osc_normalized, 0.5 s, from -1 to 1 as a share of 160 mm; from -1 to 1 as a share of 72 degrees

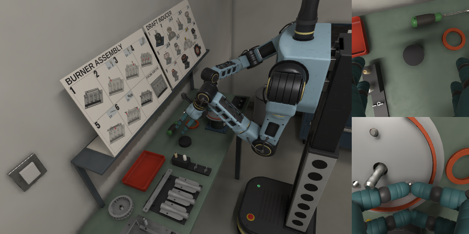R 429 -45 85, 4 -7 -100, 87 49 0, 0, tips 19 -8 109, 19 8 109, -19 6 107, -19 -5 107. L 447 186 185, 48 -12 -87, -25 -97 0, 112, tips 19 66 131, 19 -66 131, -19 -66 131, -19 66 132. Base. Camera 49 920 876, 42 -66 -62, -89 -44 -13

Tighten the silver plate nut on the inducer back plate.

[0.035, 0.036, 0.000, 0.000, 0.001, 0.322, 0.92, 0.000, -0.064, 0.035, 0.000, 0.088, 0.056, 0.000, 0.071, 0.044, 0.000, -0.073, 0.045, 0.000, 0.000, 0.000, 0.000, 0.000, 0.000, -1.00, 0.000, 0.000, 0.000, 0.000, 0.000, 0.000, 0.000, 0.000, 0.000, 0.000, 0.000, 0.000, 0.000, 0.000, 0.000]
